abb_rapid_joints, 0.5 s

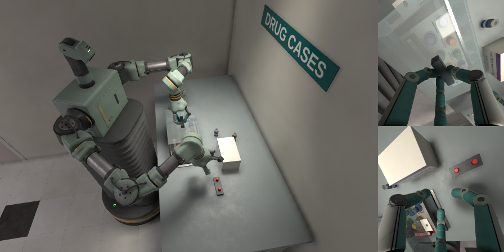R joints 73 28 -58 87 -142 112 -41, 604 -112 118, 19 29 -94, -53 -77 -35, 49, tips 0 -32 147, 28 16 146, -28 16 147. L joints 90 31 -75 121 -131 121 71, 424 87 161, 11 -8 -99, 92 39 7, 13, tips 0 21 147, 8 -8 144, -9 -7 144. Torso joints 354. Base. Camera 689 -615 947, -20 64 -74, 97 25 -4
T_ROB_R: MoveAbsJ [73.1,27.8,-57.8,86.5,-142.4,111.8,-41.0], vmax, fine, tool0;
T_ROB_R: g_MoveTo 48.8;
T_ROB_R: Set_thumb [0.0,-32.2,146.5];
T_ROB_R: Set_index [28.2,16.3,146.4];
T_ROB_R: Set_middle [-28.2,16.0,146.6];
T_ROB_L: MoveAbsJ [89.8,30.6,-75.4,121.2,-130.8,121.3,71.2], vmax, fine, tool0;
T_ROB_L: g_MoveTo 13.3;
T_ROB_L: Set_thumb [0.0,20.7,146.9];
T_ROB_L: Set_index [8.2,-7.6,144.2];
T_ROB_L: Set_middle [-9.3,-7.5,143.9];
Set_torso [353.6];
Set_base [0.0,0.0,0.0];

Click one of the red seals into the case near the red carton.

T_ROB_R: MoveAbsJ [71.8,27.2,-51.7,73.9,-141.8,110.7,-28.7], vmax, fine, tool0;
T_ROB_R: g_MoveTo 48.6;
T_ROB_R: Set_thumb [0.0,-32.8,146.5];
T_ROB_R: Set_index [27.4,15.7,146.3];
T_ROB_R: Set_middle [-27.9,15.6,146.4];
T_ROB_L: MoveAbsJ [86.5,29.1,-77.3,120.8,-134.1,118.8,73.0], vmax, fine, tool0;
T_ROB_L: g_MoveTo 0.5;
T_ROB_L: Set_thumb [0.0,2.7,137.9];
T_ROB_L: Set_index [10.2,3.4,142.3];
T_ROB_L: Set_middle [-11.8,3.0,141.9];
